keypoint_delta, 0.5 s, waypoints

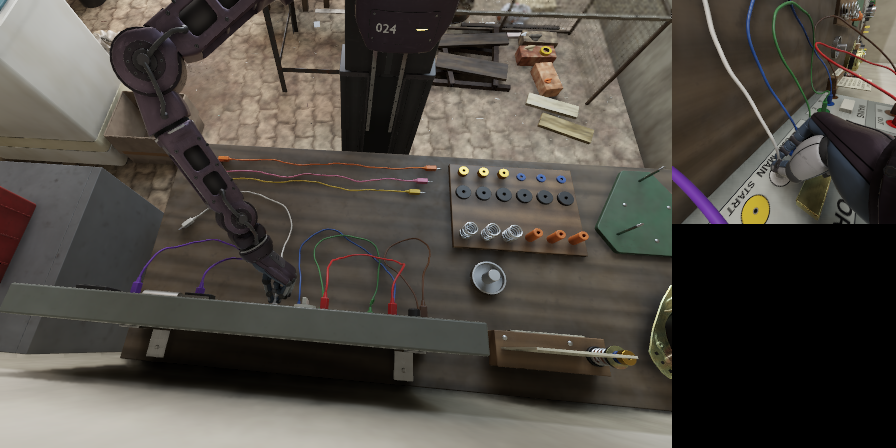R -145 673 94, -23 65 -72, 96 26 -8, 0, tips 12 31 105, 14 45 106, 5 37 55, -8 35 48, -18 34 44. Base. Camera 739, -2 93 36, 100 3 0

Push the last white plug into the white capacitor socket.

R490480550489497501511503499t500492500i499512499m500499507r500499505l501499505 B500500500
